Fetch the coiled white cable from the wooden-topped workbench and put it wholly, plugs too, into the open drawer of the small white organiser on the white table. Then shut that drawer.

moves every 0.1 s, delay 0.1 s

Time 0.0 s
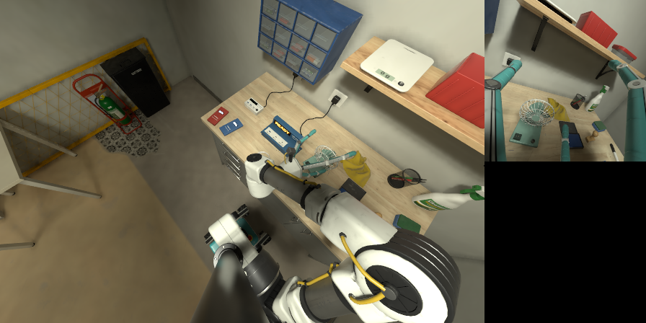C568 R579638317590507543543503410175t500404700i583548700m417548700e558572238

R498499500
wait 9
R496499501499500501500t500506500i495497500m505497500
R493500502499499503500t500512500i490494500m510494500
R489500503498498506500t500512500i490494500m510494500
R486501503497498509500t500511500i491495500m509495500
R483501504495498512500t500511500i490495500m510495500
R481501505494497514500t500511500i491495500m509495500
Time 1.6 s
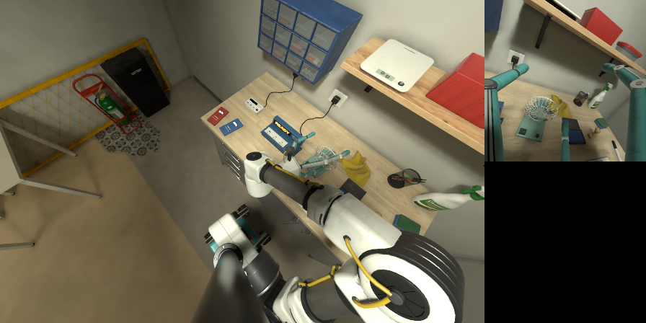C568 R576639318589515544544504410147t500421700i569540700m431540700e561572236

R479501506494497515500t500511500i491495500m509495500
R478502506494496515500t500511500i491494500m509494500
R478503506494496515500t500511500i491494500m509494500
R479502506494496515500t500511500i490494500m510494500
R480503506494497515500t500511500i490495500m510495500
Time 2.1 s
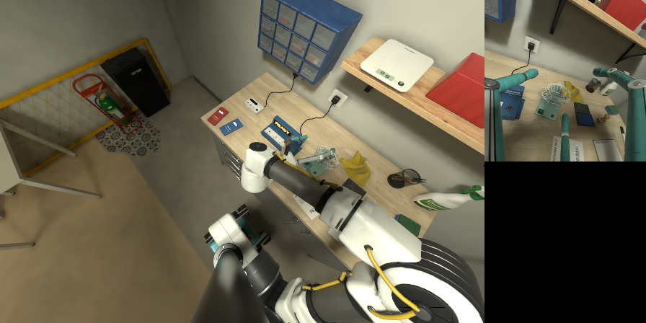C568 R567641321580538545547506412111t500440700i554531700m446531700e567574233

R480504506494497515500t500511500i490495500m510495500
R481505506495497515500t500510500i490494500m510494500
R482506506495497515500t500504499i495497499m505497499
R483507506495497515500t500514498i482490497m518490497
R483510506494496515500t500502500i498499500m502499500
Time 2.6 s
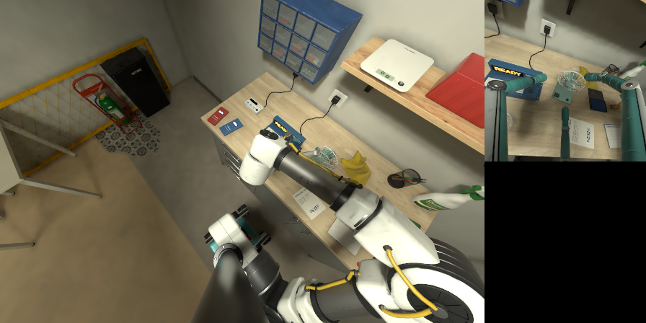C568 R558645323567559544549509413079t500455699i540523699m460523699e574578235

R481516507494496515500
R479523507494497515500
R478529507494497515500e514518515
R479534507493497515500
R482537506493497515500
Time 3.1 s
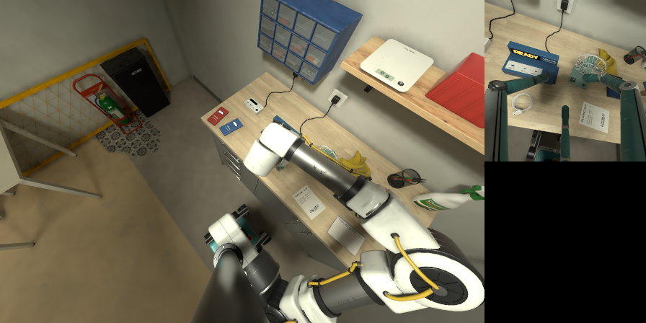C568 R549655325550576541551513415075t500456699i538522699m462522699e580585240

R483539506494497515500
R484540506494497515500
R483540506494497515500
R484540506494497515500
R484540506494497515500
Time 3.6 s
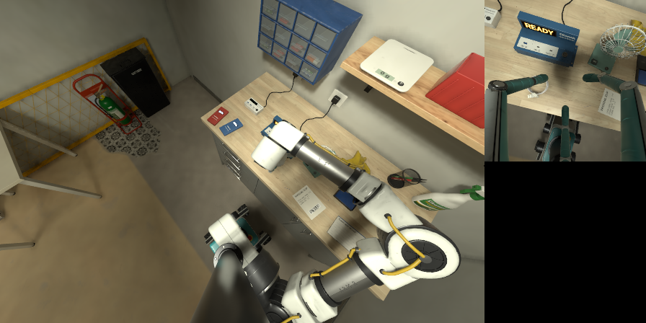C568 R541673328530589535551516416075t500456699i538522699m462522699e588598248

R484540506494497515500
R484539506494497515500
R486536505494497514500
R488531505495498512500e513530508
R491523503496499509500
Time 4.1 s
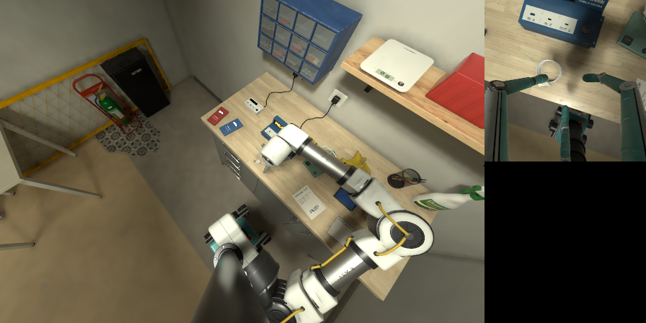C568 R534691329509596527551519416075t500456699i538522699m462522699e595613253

R492516502498499506500
hold
R497503501
hold
hold
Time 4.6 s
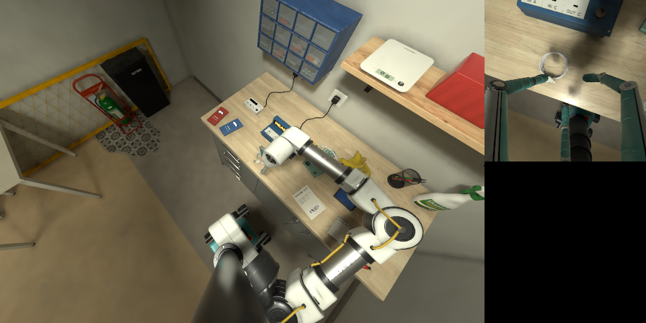C568 R531696330502597524551520416075t500456699i538522699m462522699e596617254

hold
hold
R498499500
hold
R497499500
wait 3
R499502503498500500500t500503496i498498497m502498497
R500507505495500501500t500508481i493496482m507496482
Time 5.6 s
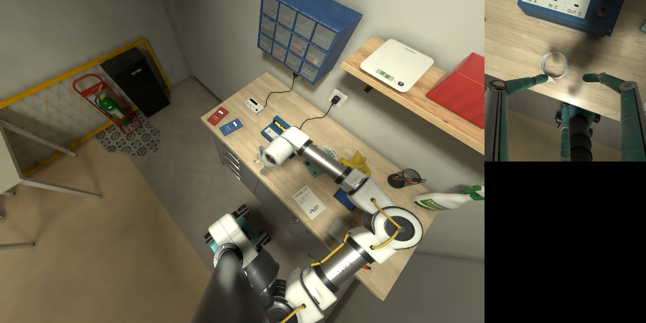C568 R531696330502597524551520416075t500456699i538522699m462522699e596617254

R501513509492500501500t500513469i489493469m511493469
R502518512490500501500t500511476i491495475m509495475
R502521515489500500500t500504498i496498498m504498498
R503523516488500500500t500500498i501501497m499501497
R502522515488500500500t500501497i498499497m502499497
